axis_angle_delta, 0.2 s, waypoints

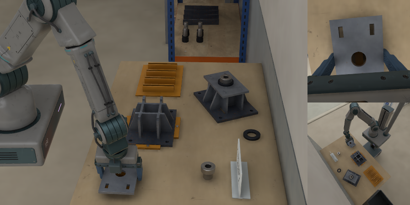R 402 -155 24, 2 30 -95, 100 -7 -1, 100. Base. Camera 564 -1231 935, -5 85 -53, 100 3 -4

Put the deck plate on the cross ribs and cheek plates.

position: 0.1 0.4 4.2; gripper: 9.0
base: 0.0 0.0 0.0
